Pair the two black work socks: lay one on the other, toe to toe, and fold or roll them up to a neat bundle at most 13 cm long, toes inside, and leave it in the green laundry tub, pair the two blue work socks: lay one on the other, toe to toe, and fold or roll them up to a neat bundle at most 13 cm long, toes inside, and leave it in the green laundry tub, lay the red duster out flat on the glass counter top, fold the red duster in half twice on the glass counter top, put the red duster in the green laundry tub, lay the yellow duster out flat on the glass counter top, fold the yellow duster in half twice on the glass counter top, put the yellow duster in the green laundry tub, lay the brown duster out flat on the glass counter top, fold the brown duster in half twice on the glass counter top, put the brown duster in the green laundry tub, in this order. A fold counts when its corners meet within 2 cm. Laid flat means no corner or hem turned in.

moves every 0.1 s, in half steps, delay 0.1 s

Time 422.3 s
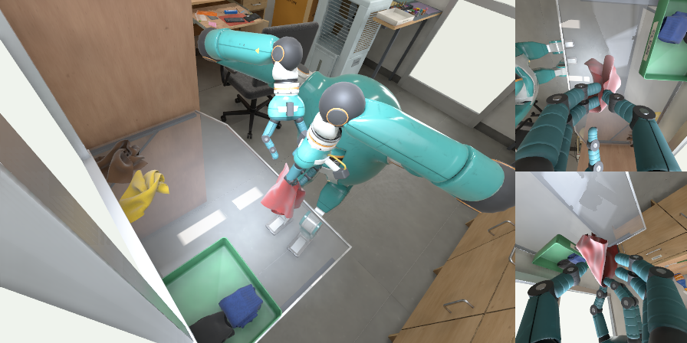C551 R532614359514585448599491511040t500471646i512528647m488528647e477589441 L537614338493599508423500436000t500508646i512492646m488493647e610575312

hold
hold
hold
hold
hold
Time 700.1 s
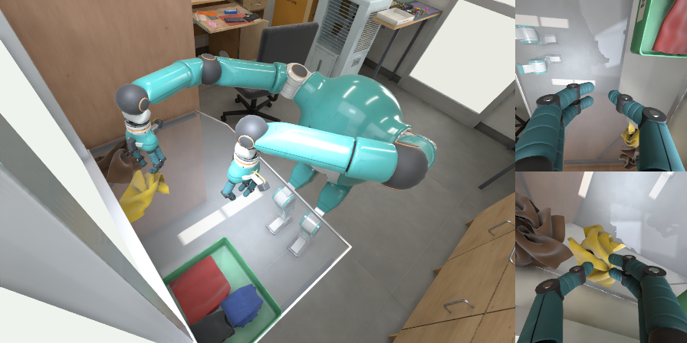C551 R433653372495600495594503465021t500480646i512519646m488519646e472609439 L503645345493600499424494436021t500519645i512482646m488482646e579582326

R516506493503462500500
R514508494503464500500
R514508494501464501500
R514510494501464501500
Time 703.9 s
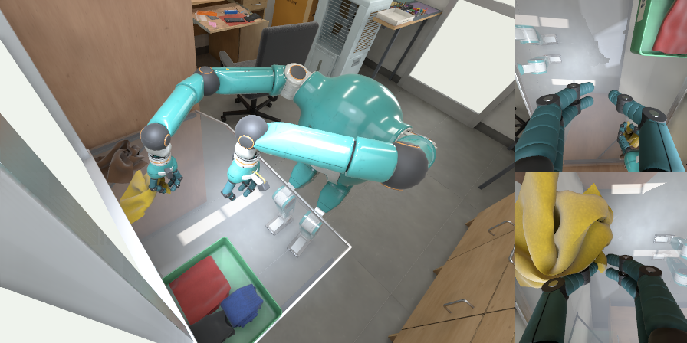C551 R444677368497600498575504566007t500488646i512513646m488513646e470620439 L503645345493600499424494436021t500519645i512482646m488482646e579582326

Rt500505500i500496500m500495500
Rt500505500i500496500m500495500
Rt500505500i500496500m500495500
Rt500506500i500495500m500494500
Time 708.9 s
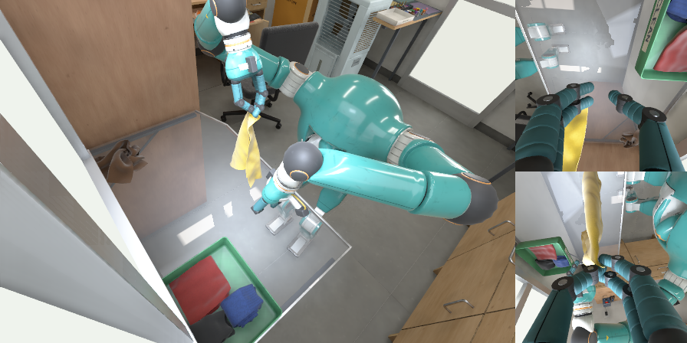C551 R509597378533590472579490560000t500500644i512505647m488494643e475590451 L522638333486597517423500436021t500519645i512482646m488482646e604583309

hold
hold
hold
hold
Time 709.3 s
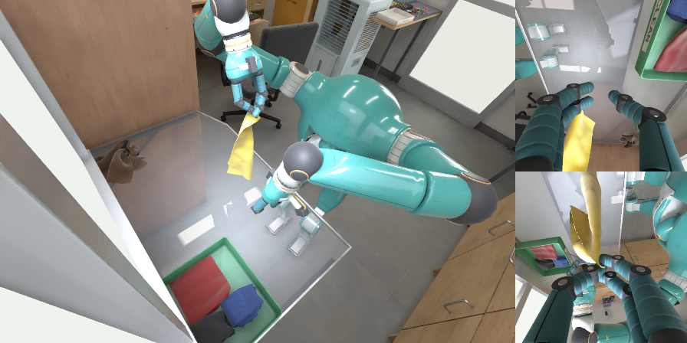C551 R509597378533590472579490560000t500500644i512505647m488494643e475590451 L522638333486598517423500436021t500519645i512482646m488482646e604583309

hold
hold
hold
hold
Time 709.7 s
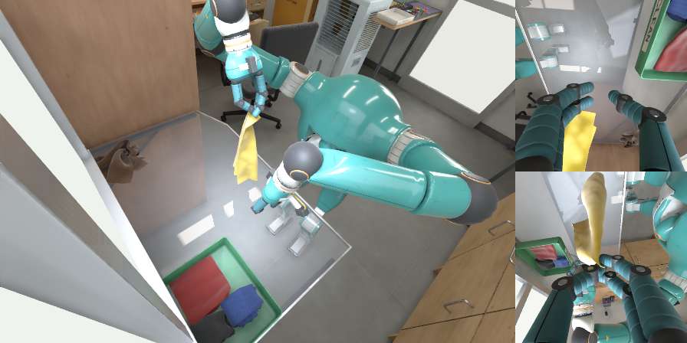C551 R509597378533590472579490560000t500500644i512505647m488494643e475590451 L522638333486598517423500436021t500519645i512482646m488482646e604583309

hold
hold
hold
hold
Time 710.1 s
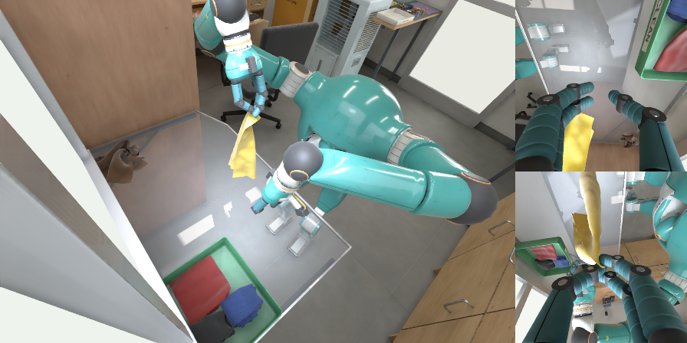C551 R509597378533590472579490560000t500500644i512505647m488494643e475590451 L522638333486598517423500436021t500519645i512482646m488482646e604583309

hold
hold
hold
hold
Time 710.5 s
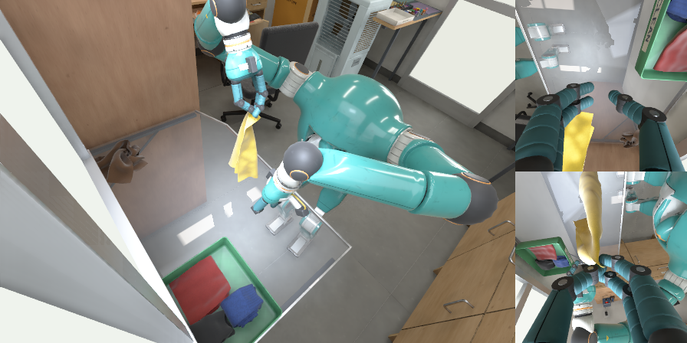C551 R509597378533590472579490560000t500500644i512505647m488494643e475590451 L522638333486598517423500436021t500519645i512482646m488482646e604583309

hold
hold
hold
hold
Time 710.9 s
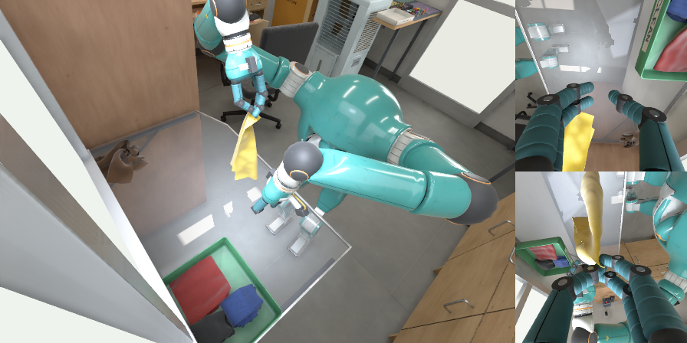C551 R509597378533590472579490560000t500500644i512505647m488494643e475590451 L522638333486598517423500436021t500519645i512482646m488482646e604583309

hold
hold
hold
hold
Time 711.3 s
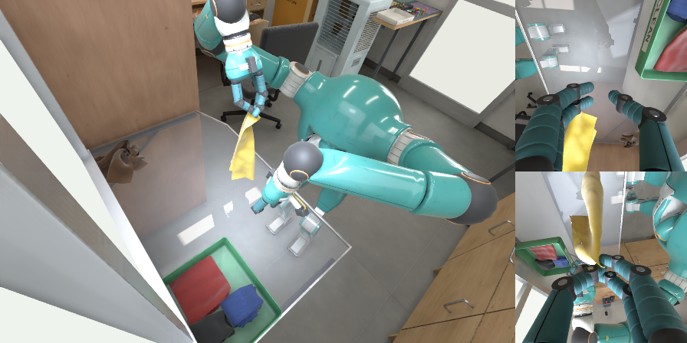C551 R509597378533590472579490560000t500500644i512505647m488494643e475590451 L522638333486598517423500436021t500519645i512482646m488482646e604583309

hold
hold
hold
hold
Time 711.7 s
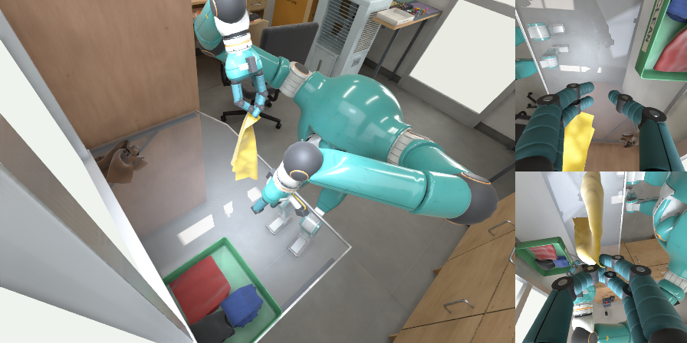C551 R509597378533590472579490560000t500500644i512505647m488494643e475590451 L522638333486598517423500436021t500519645i512482646m488482646e604583309

hold
hold
hold
hold
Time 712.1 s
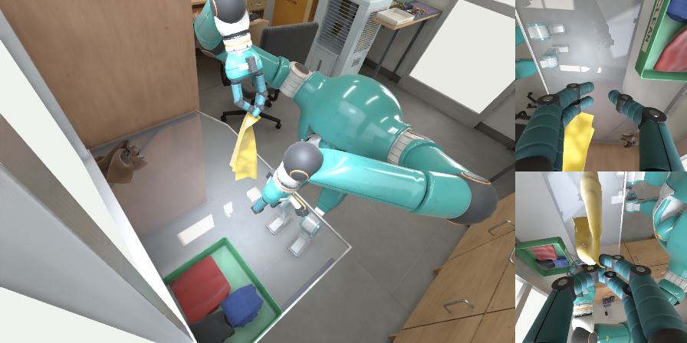C551 R509597378533590472579490560000t500500644i512505647m488494643e475590451 L522638333486598517423500436021t500519645i512482646m488482646e604583309

hold
hold
hold
hold
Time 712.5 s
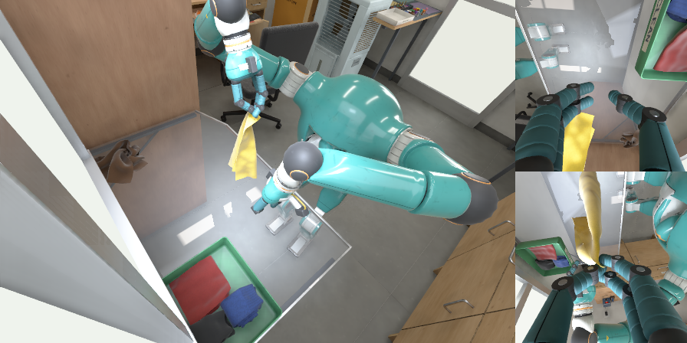C551 R509597378533590472579490560000t500500644i512505647m488494643e475590451 L522638333486598517423500436021t500519645i512482646m488482646e604583309

hold
hold
hold
hold
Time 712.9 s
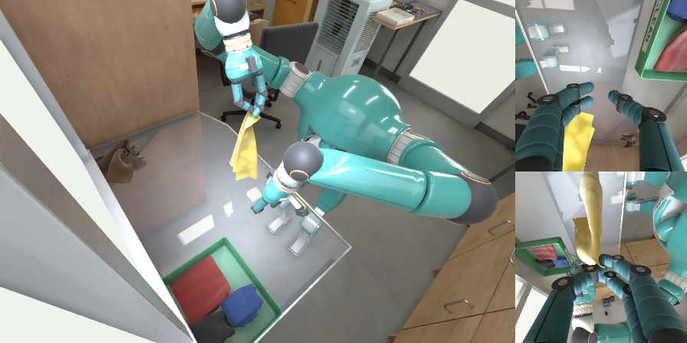C551 R509597378533590472579490560000t500500644i512505647m488494643e475590451 L522638333486598517423500436021t500519645i512482646m488482646e604583309

hold
hold
hold
hold
